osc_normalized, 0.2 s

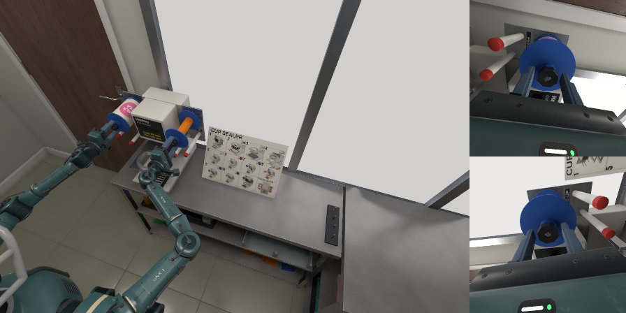R 727 -153 315, 99 -10 0, -1 -11 -99, 49. L 759 156 315, 100 -10 0, 0 -7 100, 48. Base. Camera 88 -557 1077, 63 12 -76, 22 -98 3

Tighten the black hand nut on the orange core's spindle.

[0.000, -0.001, 0.000, -0.631, 0.060, -0.004, 0.10, -0.001, 0.001, -0.002, -0.624, 0.059, -0.002, 0.12, 0.000, 0.000, 0.000]
